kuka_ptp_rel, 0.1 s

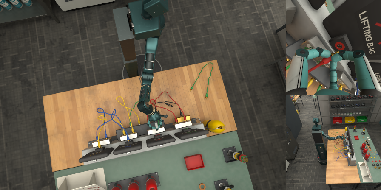R joints 110 50 75 45 -98 38, -37 -670 257, 1 -87 -50, -87 -26 43, 9, tips 0 -17 137, 3 2 128, -15 9 137. Torso joints 623. Base. Camera -122 -563 1482, 3 14 -99, 98 -22 0

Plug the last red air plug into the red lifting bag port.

PTP_REL {A1 0.01, A2 0.03, A3 -0.09, A4 0.00, A5 0.03, A6 -0.04}
GRIP(0.0)
SET_thumb({thumb_x 0.0, thumb_y -1.9, thumb_z 2.1})
SET_index({index_x 3.1, index_y 2.1, index_z 2.1})
SET_middle({middle_x -2.0, middle_y 1.0, middle_z 2.0})
